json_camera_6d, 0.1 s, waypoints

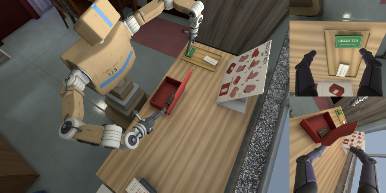R 73 83 713, 59 -40 70, 55 -44 -71, 66, tips 0 -41 146, 0 41 147. L 374 -405 1133, 12 51 85, 50 -77 39, 119, tips 0 68 146, 0 -68 146. Base. Camera 962, -10 -45 -89
{"right": {"position": [0.073, 0.083, 0.713], "rotation": [-0.595, -0.803, 0.042, 0.545, -0.441, -0.713], "gripper": 0.066, "thumb": [0.000, -0.041, 0.146], "index": [0.000, 0.041, 0.147]}, "left": {"position": [0.374, -0.405, 1.133], "rotation": [-0.856, -0.380, 0.352, 0.503, -0.769, 0.394], "gripper": 0.119, "thumb": [0.000, 0.068, 0.146], "index": [0.000, -0.068, 0.146]}, "base": [0.000, 0.000, 0.000]}

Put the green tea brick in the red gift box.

{"right": {"position": [0.072, 0.083, 0.712], "rotation": [-0.600, -0.798, 0.043, 0.542, -0.446, -0.712], "gripper": 0.066, "thumb": [0.000, -0.042, 0.146], "index": [0.000, 0.041, 0.147]}, "left": {"position": [0.395, -0.430, 1.156], "rotation": [-0.859, -0.411, 0.306, 0.503, -0.790, 0.351], "gripper": 0.120, "thumb": [0.000, 0.068, 0.146], "index": [0.000, -0.069, 0.147]}, "base": [0.000, 0.001, 0.000]}
